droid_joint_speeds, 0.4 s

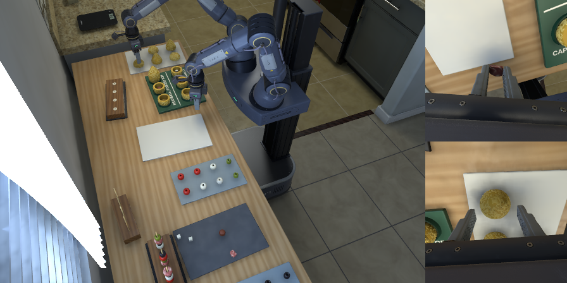R joints 23 43 10 72 -30 63 -2, 551 -385 63, 0 0 -100, 0 -100 0, 66. L joints -18 26 3 113 -26 52 13, 390 111 111, 0 1 -100, -43 -90 0, 22. Torso joints 536. Base. Camera 718 1142 1191, -23 -59 -78, -93 36 0

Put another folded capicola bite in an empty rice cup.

[0.00, 0.00, 0.00, 0.00, 0.00, 0.00, 0.00, 0.40, -0.52, 0.40, 0.02, -0.32, 0.09, 0.06, 0.85, 0.81, 0.000, 0.000, 0.000, 0.000]
